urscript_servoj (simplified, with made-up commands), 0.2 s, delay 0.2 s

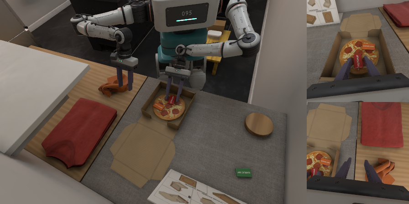R joints 99 78 -92 136 77 -94 88, 383 -343 131, 28 -18 -94, -52 -86 1, 52. L joints 83 3 -110 116 28 -82 103, 413 -100 30, 65 -28 -70, -39 -92 0, 50. Torso joints 337. Base. Camera 961 -132 770, -58 -8 -81, 2 99 -11
right: servoj([1.7361, 1.3535, -1.6118, 2.3674, 1.3360, -1.6319, 1.5385])
right: rq_move(152)
left: servoj([1.4407, 0.0502, -1.9217, 2.0276, 0.4918, -1.4347, 1.8014])
left: rq_move(155)
set_torso([0.337])
set_base([0.000, 0.000, 0.0000])

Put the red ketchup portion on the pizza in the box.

left: servoj([1.4723, 0.0608, -1.8714, 2.0580, 0.5420, -1.4604, 1.7768])
set_base([0.000, 0.000, 0.0001])
